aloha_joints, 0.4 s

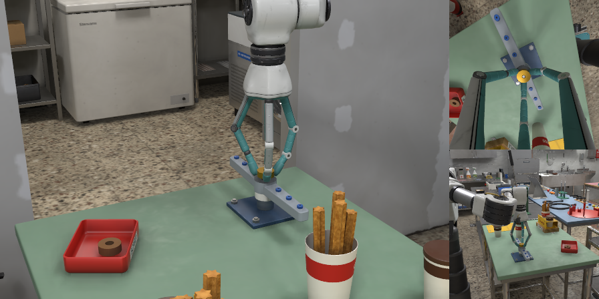R joints 77 47 -89 134 76 -90 -47, 420 -112 81, 0 1 -100, -69 72 0, 26, tips 0 -21 199, 16 9 199, -16 8 199. Torso joints 430. Base. Camera 784 868 522, -26 -90 -36, -96 28 -1
[1.338, 0.814, -1.558, 2.341, 1.332, -1.568, -0.813, 0.15, 0.000, -0.021, 0.199, 0.016, 0.009, 0.199, -0.016, 0.008, 0.199, 0.430, 0.000, 0.000, 0.000]

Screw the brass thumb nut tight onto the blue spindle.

[1.284, 0.806, -1.500, 2.341, 1.316, -1.613, 0.266, 0.06, 0.000, -0.002, 0.193, -0.007, -0.004, 0.190, 0.006, -0.004, 0.191, 0.430, 0.000, 0.000, 0.000]
